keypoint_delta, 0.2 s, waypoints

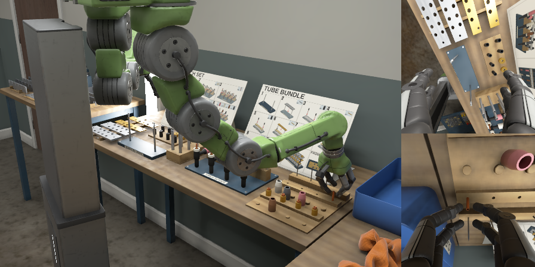R 428 623 1146, 24 94 24, -71 0 70, 17, tips 18 -16 146, 18 17 146, -18 16 146, -18 -16 147. L -257 460 1661, 0 100 0, 92 0 40, 126, tips 18 74 147, 18 -74 147, -18 -74 147, -18 74 147. Base. Camera 1529, 0 35 93, 100 0 0

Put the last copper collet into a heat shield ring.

R500500500496499505505499495t500504500i500496500m500496500r500505500 L500500500 B500500500
